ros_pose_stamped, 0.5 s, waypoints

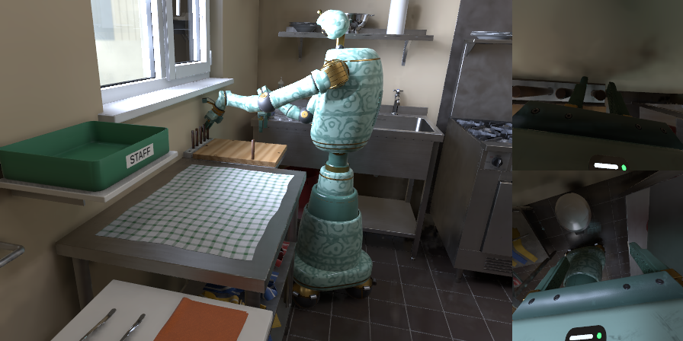R 466 -242 900, 0 0 -100, 0 -100 0, 110. L 702 92 949, 56 -8 -82, -13 -99 0, 36. Base. Camera -38 1885 1413, 23 -91 -34, -97 -26 3
right_pose: {position: {x: 0.4656, y: -0.2418, z: 0.9003}, orientation: {x: -1.000, y: 0.000, z: 0.000, w: 0.000}}
right_gripper: {position: 0.1100}
left_pose: {position: {x: 0.7021, y: 0.0922, z: 0.9493}, orientation: {x: 0.952, y: -0.062, z: 0.298, w: 0.022}}
left_gripper: {position: 0.0360}
base: {forward: 0.0000, left: 0.0000, turn_left: 0.000}

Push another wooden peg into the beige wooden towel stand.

right_pose: {position: {x: 0.4655, y: -0.2417, z: 0.9003}, orientation: {x: -1.000, y: 0.000, z: 0.000, w: 0.000}}
left_pose: {position: {x: 0.7019, y: 0.0919, z: 0.9491}, orientation: {x: 0.952, y: -0.063, z: 0.299, w: 0.021}}
left_gripper: {position: 0.0000}
base: {forward: 0.0002, left: 0.0000, turn_left: 0.000}
